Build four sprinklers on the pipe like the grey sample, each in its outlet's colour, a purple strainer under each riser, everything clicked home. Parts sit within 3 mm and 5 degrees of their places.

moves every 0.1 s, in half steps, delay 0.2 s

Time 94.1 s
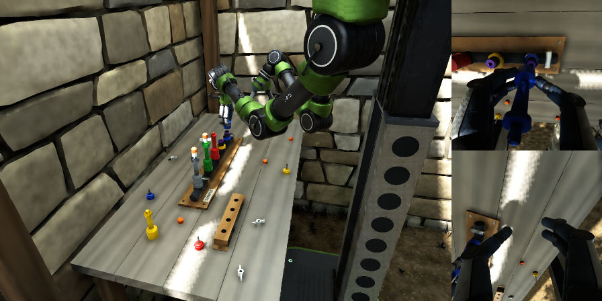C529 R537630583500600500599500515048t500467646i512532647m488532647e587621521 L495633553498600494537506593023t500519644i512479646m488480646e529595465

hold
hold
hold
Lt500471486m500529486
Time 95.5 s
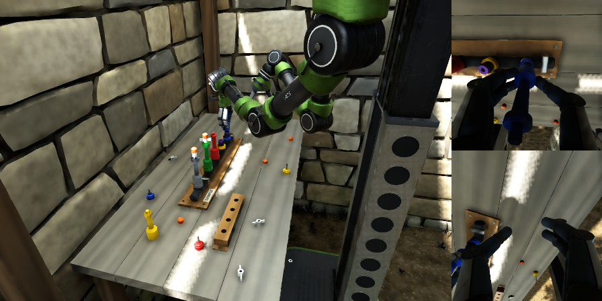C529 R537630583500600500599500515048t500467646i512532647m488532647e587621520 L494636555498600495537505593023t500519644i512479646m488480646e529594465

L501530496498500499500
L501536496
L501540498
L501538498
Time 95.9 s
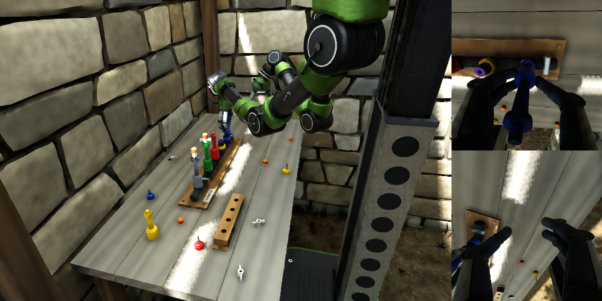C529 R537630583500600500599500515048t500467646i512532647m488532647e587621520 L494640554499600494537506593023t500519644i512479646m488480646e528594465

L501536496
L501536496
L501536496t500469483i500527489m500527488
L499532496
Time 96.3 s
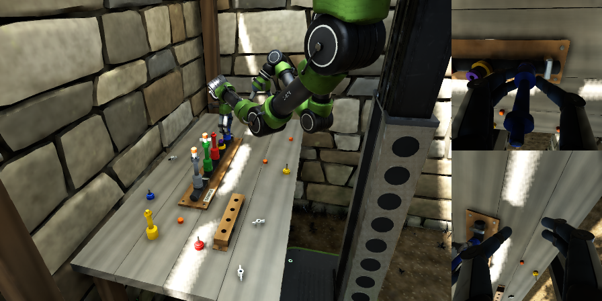C529 R537629583500600500599500515048t500467646i512532647m488532647e587621520 L495645555499600493537506593022t500519644i512479646m488480646e528594465

L499512496
L500496494
L500492494
hold
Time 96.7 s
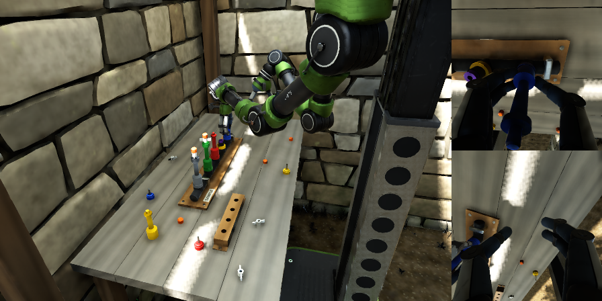C529 R537630583500600500599500515048t500467646i512532647m488532647e587621520 L495645555499600494537506593022t500518643i512478646m488479645e528593466

hold
L499494496502500501500
hold
hold
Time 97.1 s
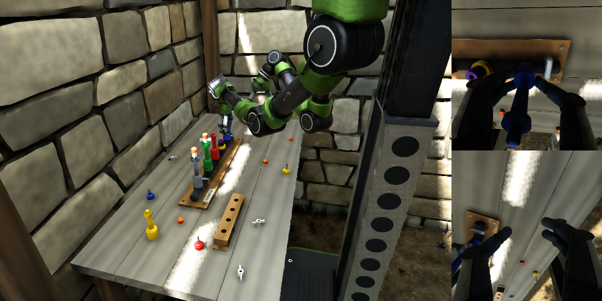C529 R537630583500600500599500515048t500467646i512532647m488532647e587621521 L495645555499600493537507593023t500519643i512478646m488479646e529594465

Rt500504499i500497499m500497499 L501498496t500483494i500514496m500514496
Rt500516496i500488498m500488498 L501500498t500499500i500501500m500501500
Rt500505499i500497500m500497500 L501502498t500501500i500499500m500499500
Rt500516495i500487497m500487497 Lt500502500i500498500m500497500
Rt500494502i500503501m500502501 Lt500503500i500497500m500497500
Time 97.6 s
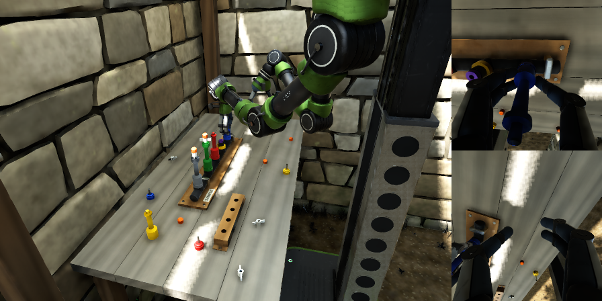C529 R537630583500600500599500515040t500471645i512529646m488529646e587621520 L495645555499600493537507593024t500520644i512478646m488479646e529594465

Rt500494502 L501498498t500508500i500492500m500491500
L501482498t500511501i500491500
L501462496t500509501i500494500
L501436496t500505501
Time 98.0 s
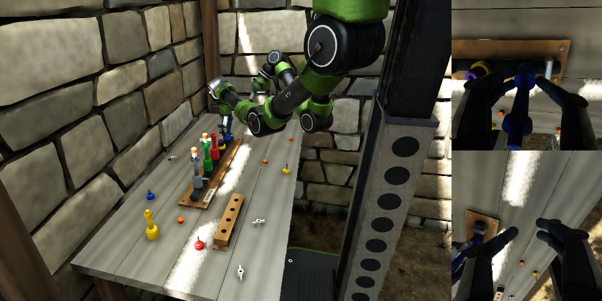C529 R537630583500600500599500515033t500475645i512525646m488525646e587621520 L494645555499600493537507593033t500524644i512474646m488475646e529594465

R499496496m500501500 L501418496
R493490489 L499400496
R482480477 L495392490
R466470462 L484396472
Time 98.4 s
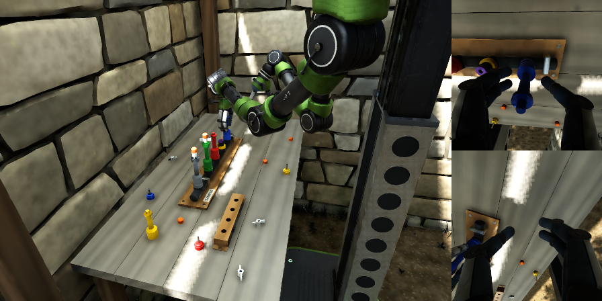C529 R537630583500600500599500515039t500471645i512528647m488527647e587621520 L494637554499600493537506593047t500533645i512468646m488469646e528593466

R452462446 L472406451
R435458430 L454424424500498500500
R420456417 L442440403500494500500
R408458409 L431460389500488500500
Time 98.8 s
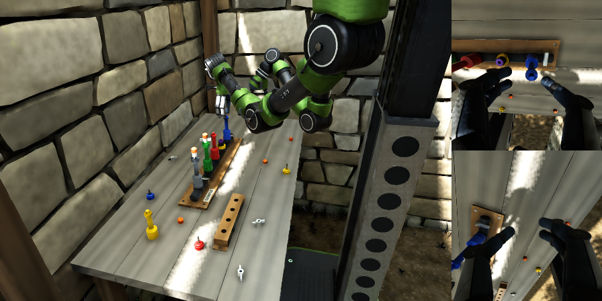C529 R532626578500600500599500515039t500471645i512528647m488528647e586621521 L492620551499600494537506593047t500533645i512468646m488469646e526592467

R402462402 L428474381501484498500
R400468402499498502500 L426488379501480498500
R398476401497496501500 L427498377500478500500
R396482400497494501500 L429504376502476501500
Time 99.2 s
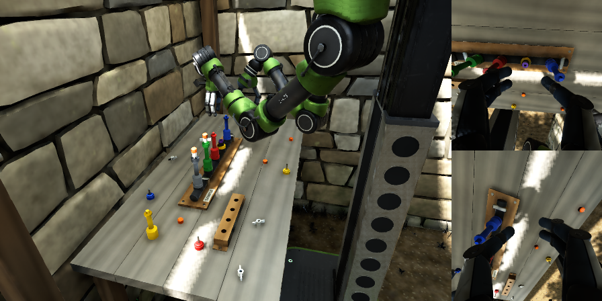C529 R518619564500600500599500515039t500471645i512528647m488528647e581620521 L482612534499600494532505595047t500533645i512468646m488469646e521596459

R396488400499492502500 L429508376502476501500
R396492400499490502500 L430514374502472501500
R397496398499488502500 L432518374502470501500
R397502398499488502500 L435520373502470501500
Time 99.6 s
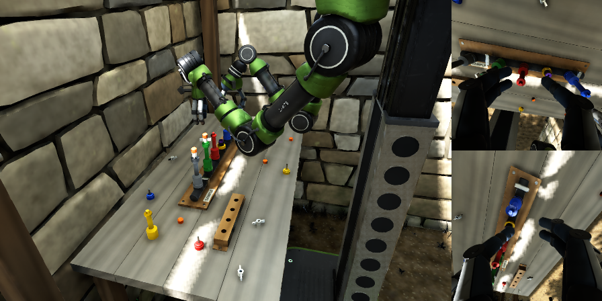C529 R500616548500600500598500518039t500471645i512528647m488528647e573619522 L469612514500600496519504598047t500533645i512468646m488469646e518601448

R397506398499488502500 L436520374502470501500
R398512401499488502500 L439522372502468501500
R398516401499488502500 L441524373502468501500
R400522402500488500500 L443524372501468503500
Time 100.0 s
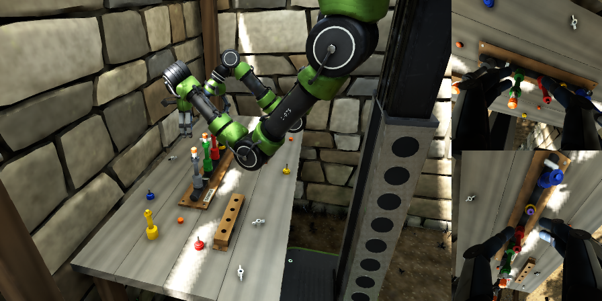C529 R482616531500600500597500524039t500471645i512528647m488528647e563617520 L458615493501600497502503600047t500533645i512468646m488469646e517606436

R400524400499488502500 L446526370501470503500
R402530400499488502500 L448524369501472503500
R404534401499488502500 L451524368502474501500
R406538402499488502500 L453522369500480500500
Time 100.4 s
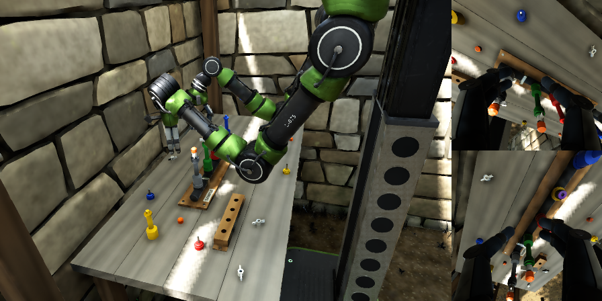C529 R465619514501600500595499531039t500471646i512528647m488528647e552613515 L448619472501600499484501599047t500533645i512468646m488469646e517609425

R406542402499488502500 L457524368500484500500
R408546402499488502500 L462522365
R412550403499490502500 L469522365499496502500
R414556402499490502500 L474520367
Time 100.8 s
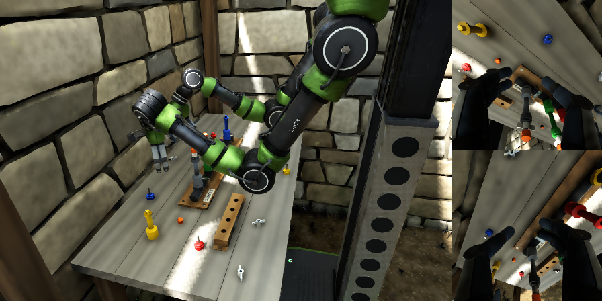C529 R449626497501600500593499538039t500471646i512528647m488528647e542608509 L439624450501600500471500596047t500533645i512468646m488469646e517611416

R418560403499492502500 L480522375
R423564407499492502500 L489524393
R430566412499494502500 L496528417
R443562424499494504500 L500532448
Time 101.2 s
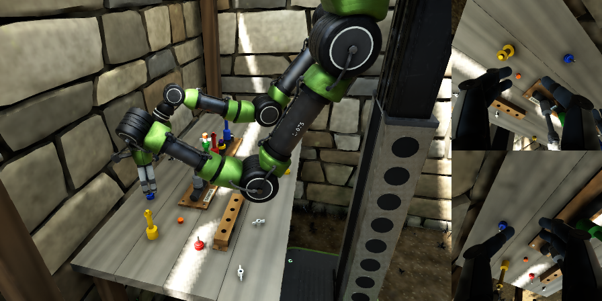C529 R434635481501600500590499543039t500471646i512528647m488528647e532600502 L434628427500600501469499595047t500533645i512468646m488469646e517611408

R456556437 L503532472
R471546459 L504522489
R483538475499498502500
R493524489
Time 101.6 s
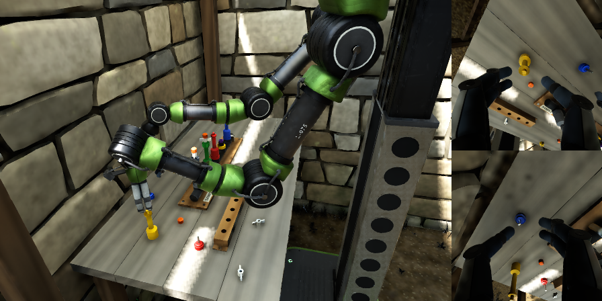C529 R423645466501600500589499546039t500471646i512528647m488528647e523590496 L433633416500600500469500595047t500533645i512468646m488469646e518612404

hold
hold
hold
hold
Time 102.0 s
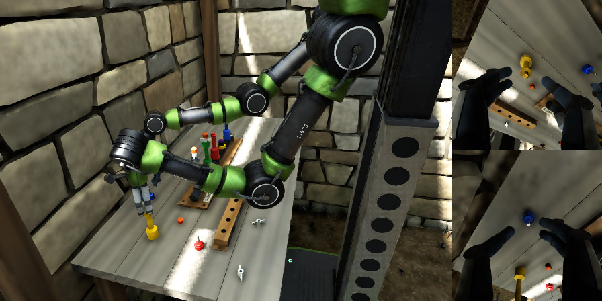C529 R420651463500600500588500547039t500471646i512528647m488528647e519586493 L433635415500600500469500595047t500533645i512468646m488469646e519612404

hold
L503498503
R504496506 L503498505
L504498506
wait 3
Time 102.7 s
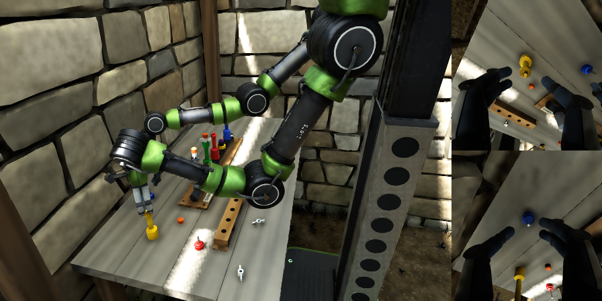C529 R420651463500600500588500547039t500471646i512528647m488528647e520586494 L433635416500600500469500595047t500533645i512468646m488469646e519612404

R504516501
R506534502
R506554502
R504560501
R504554501
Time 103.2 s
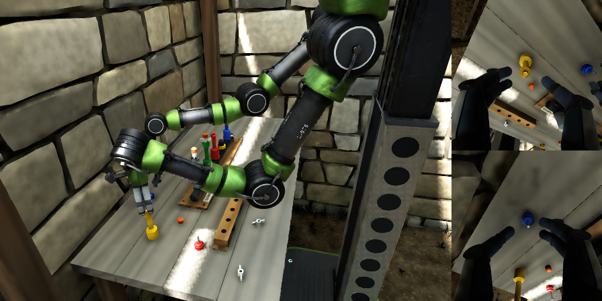C529 R421653463500600500588500547039t500471646i512528647m488528647e519586494 L434635416500600500469500595047t500533645i512468646m488469646e519612404

R504540501
hold
R504506501
R506500502
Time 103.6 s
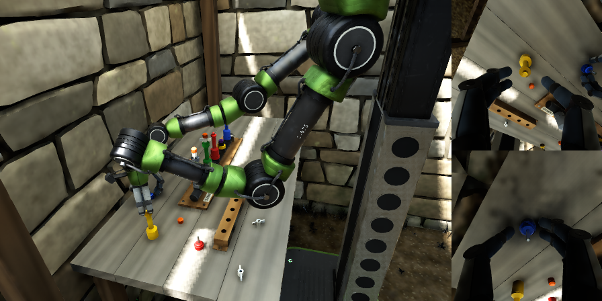C529 R421662463500600500588500547039t500471646i512528647m488528647e517582493 L434635416500600500469500595047t500533645i512468646m488469646e519612404

hold
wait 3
Rt500505500i500495500m500495500
hold
Rt500505500i500495500
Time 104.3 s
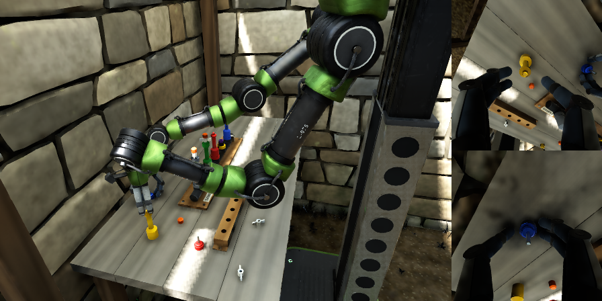C529 R421663463500600500588500547039t500471646i512528647m488528647e517582493 L434635416500600500469500595047t500533645i512468646m488469646e519612404

Rt500505500i500495500m500495500
Rt500505500i500495500m500495500
Rt500505500i500495500m500495500
Rt500505500i500495500m500495500
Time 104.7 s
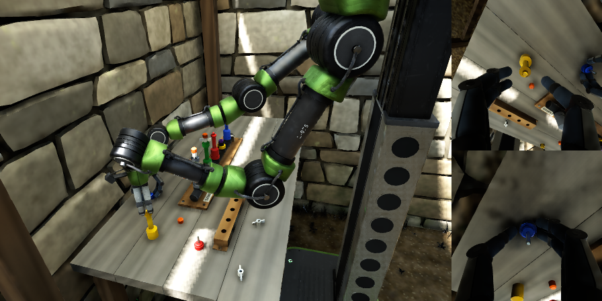C529 R421663463500600500588500547029t500476646i512522647m488523647e517582493 L434635416500600500469500595047t500533645i512468646m488469646e519612404

Rt500501500i500495500m500495500
Rt500507497i500495498m500495498
Rt500520491i500486494m500486494
Rt500532483i500477489m500477489
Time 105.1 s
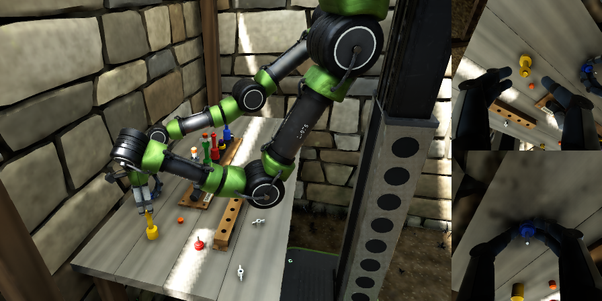C529 R421663463500600500588500547022t500479646i512518647m488518647e517582493 L434635416500600500469500595047t500533645i512468646m488469646e519612404

Rt500533481i500474488m500474488
Rt500531483
Ri500474488
hold
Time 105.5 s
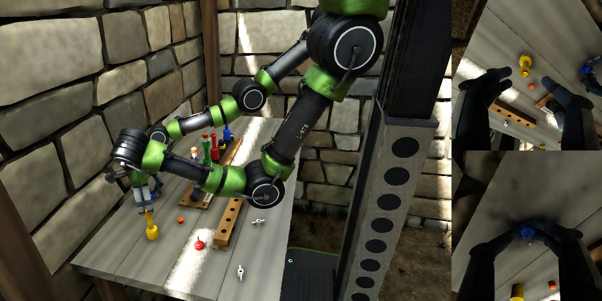C529 R421664463500600500588500547018t500483644i512517646m488517646e517582493 L434635416500600500469500595047t500533645i512468646m488469646e519612404

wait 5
R504490501
R503478503
R507460511
R513444523500502500500
R525430544500504500500
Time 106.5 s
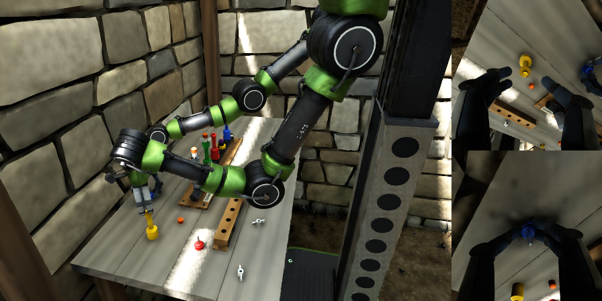C529 R421663463500600500588500547017t500483643i512517646m488518646e517583493 L434635416500600500469500595047t500533645i512468646m488469646e519612404

R539426566
R555426583501506498500
R564430595501508498500t500529485i500473487m500473487
R570432599501510498500
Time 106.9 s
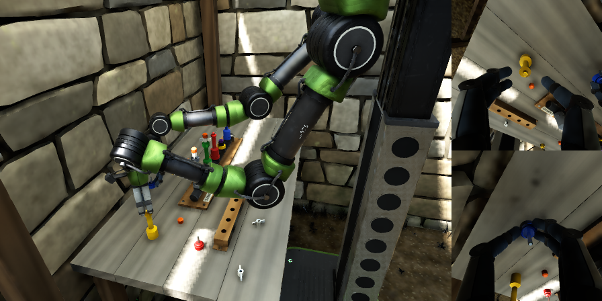C529 R424652469500600500589500546017t500483643i512517646m488518646e524592497 L434635416500600500469500595047t500533645i512468646m488469646e519612404

R574436600501510498500
R579440600501510496500
R579444600501512496500 L502498501
R581446600501514496500
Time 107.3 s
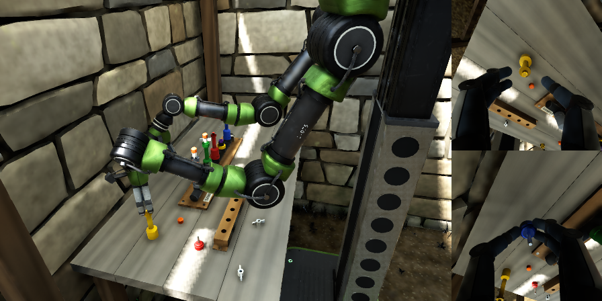C529 R434641485500600500591500541017t500483644i512517646m488517646e535602504 L434635416500600500469500595047t500533645i512468646m488469646e519612404

R582448601501514496500
R584448602501514496500
R587450600501516496500
R587452600501516496500
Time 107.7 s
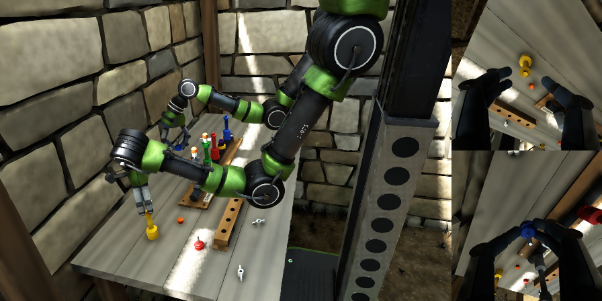C529 R447632501501600500594499534017t500483644i512517646m488517646e544609511 L434635416500600500469500595047t500533645i512468646m488469646e519612404

R588454598501516496500
R588456598501516496500
R589460599501516498500
R591464600501514498500
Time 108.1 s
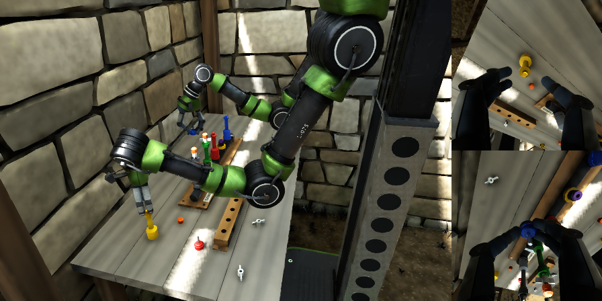C529 R462624518503600501597497526017t500483644i512517646m488517646e551612516 L434635416500600500469500595047t500533645i512468646m488469646e519612404

R591468602501512498500
R589472599501510496500
R586480596
R579490585501504498500
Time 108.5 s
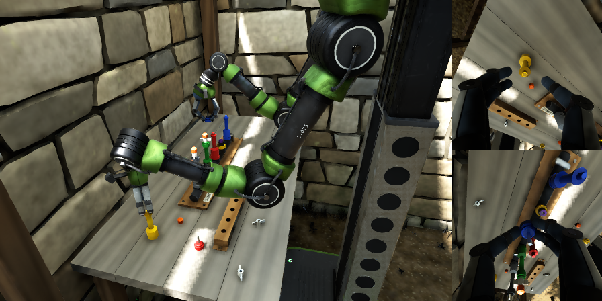C529 R477618535503600500598497518017t500483644i512517646m488517646e558615521 L434635416500600500469500595047t500533645i512468646m488469646e519612404

R569502573
R551510555
R533520534
R517518518
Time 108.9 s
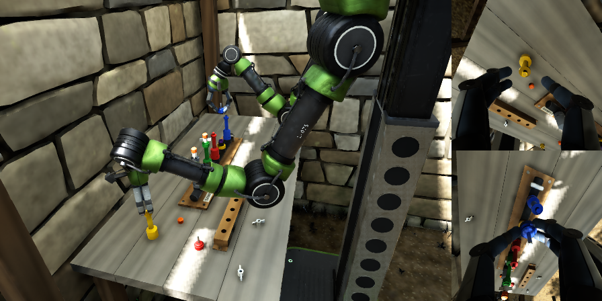C529 R490615550504600500599496514017t500483644i512517646m488517646e564616525 L434635416500600500469500595047t500533645i512468646m488469646e519612404

hold
R504506501
hold
Rt500528486i500473486m500473486
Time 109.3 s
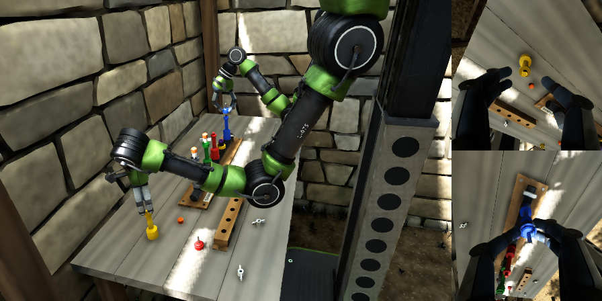C529 R494618554504600500599496514017t500483644i512517646m488517646e567617525 L434635416500600500469500595047t500533645i512468646m488469646e519612404

hold
R502498501
hold
hold
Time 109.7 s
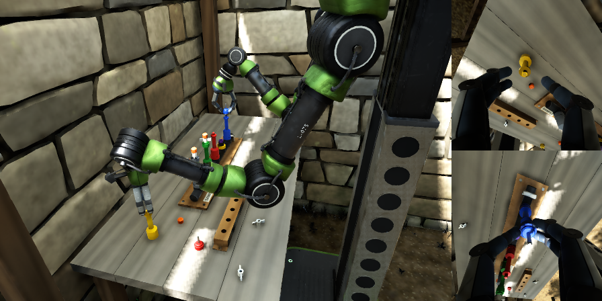C529 R494619554504600501599496514017t500482644i512517646m488517646e568617525 L434635416500600500469500595047t500533645i512468646m488469646e519612404

R501498498
hold
hold
hold
R502508501 L503520499
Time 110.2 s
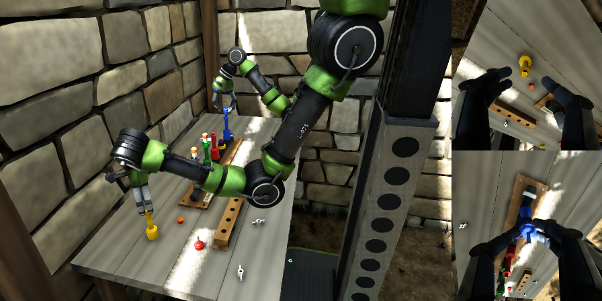C529 R494619554504600501599496514017t500482644i512517646m488517646e567617525 L434635416500600500469500595047t500533645i512468646m488469646e519612404

R501516503 L503544499
R501522503 L503576499
R502524501 L503594499
R502530501 L503602499
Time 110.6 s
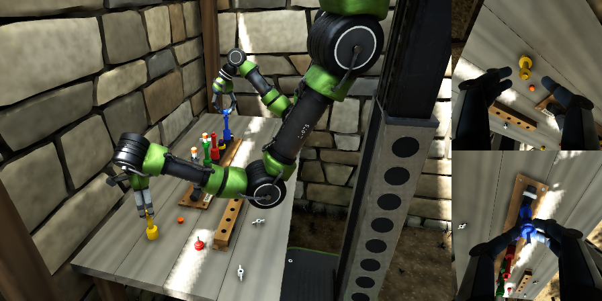C529 R494620554505600501599495514017t500482644i512517646m488517646e568618525 L434639416500600500469500595047t500533645i512468646m488469646e520612404

R503536499 L503596499
R500540500 L502574501
R500542500 L502550501
R499534502 L501526503
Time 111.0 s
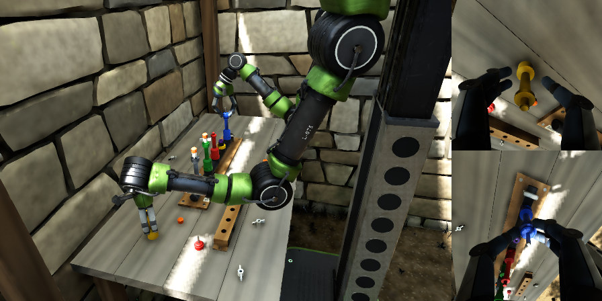C529 R494624554504600501599496514017t500482644i512516645m488517645e570618524 L434655416500600500469500595047t500533645i512468646m488469646e524614404

Rt500531483i500475489m500475489 L499510502
R501522503
R502512501
R502510501
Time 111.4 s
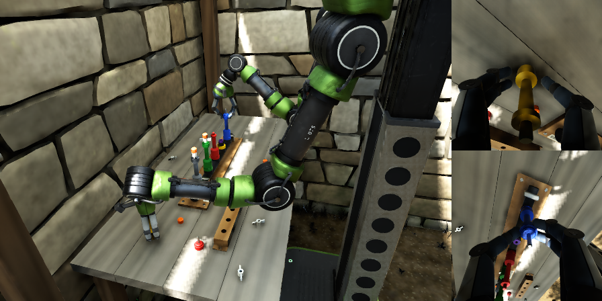C529 R493626554503600501599497514017t500484643i512518645m488518645e571618523 L434660415500600500469500595047t500533645i512468646m488469646e525614405

hold
hold
hold
hold
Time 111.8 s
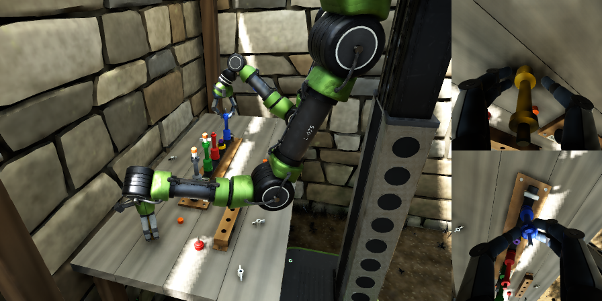C529 R493625554504600501599496514017t500484643i512518645m488519645e571618523 L434660416500600500469500595047t500533645i512468646m488469646e525615405

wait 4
L499500502
hold
hold
hold
R502510501t500523489i500480493m500480493 Lt500497500i500504500m500504500
R502506501t500508497i500493498m500493498 L501498503t500496500i500505500
Rt500499500i500501500m500501500 Lm500504500
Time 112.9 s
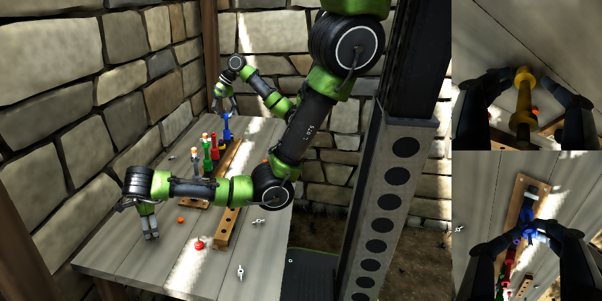C529 R493625554504600501599496514017t500484643i512518645m488518645e571618523 L434660416500600500469500595047t500533645i512468646m488469646e525615405

Rt500498500i500502500m500502500 Lt500496500i500505500m500504500
Rt500497500i500502500m500503500 Lt500496500i500504500m500504500
R502502501t500496500i500503500m500503500 Lt500496500i500504500m500504500
R502486501t500491502i500507501m500507501 Lt500496500i500504500m500504500
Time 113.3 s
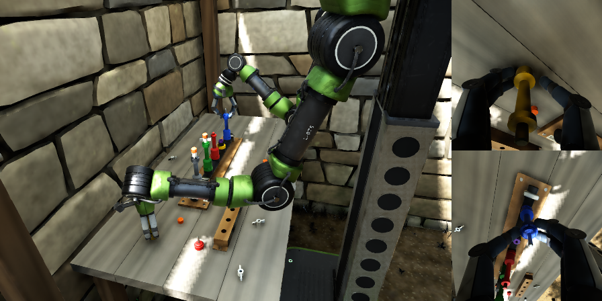C529 R493625554505600501599495514022t500482643i512520645m488521645e571618523 L433660416500600500469500595039t500529645i512473646m488473646e525615405

R503466499t500491502i500507501m500507501 Lt500496500i500504500m500504500
R503444499m500505501 Lt500496500i500504500m500504500
R503428497t500496501 L503496499t500496500i500504500m500504500
R508432488 L504486501t500500501i500501500m500500501
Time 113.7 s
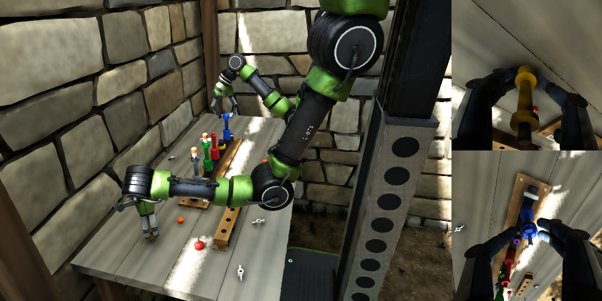C529 R493624554504600501599496514035t500474644i512526646m488527646e570618524 L434660416500600500469500595029t500524645i512478646m488477646e525615405

R516446478i500501500 L506472508t500487496i500510497m500510497
R529476457 L510458527t500474488i500520492m500520492
R540504437 L515448549t500466481i500527488m500527488
R553534416498494499500 L520444578i500527488m500527488
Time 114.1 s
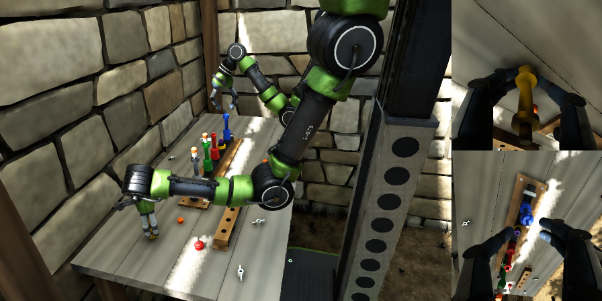C529 R494613553504600501599496514041t500470645i512528646m488529646e565617526 L434658416500600500469500595027t500523646i512479647m488479647e525615405

R558550408498488499500 L521442602i500529487m500529487
R559554412498476499500 L520444618500502500500t500470484
R553550423500464500500 L519446628500504500500
R547542433499456502500 L517450634500506500500
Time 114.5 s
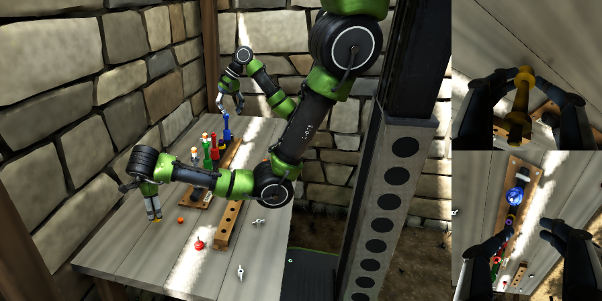C529 R501617540504600501598496517041t500470645i512529646m488529646e574620519 L436650427500600500469500595023t500519643i512479646m488479646e526615408

R543538440499452502500 L516452636500506500500
R539534446497450501500 L519454635498508499500
R538532449497450501500 L521454635498508499500
R538530454497450501500 L523454634498508499500
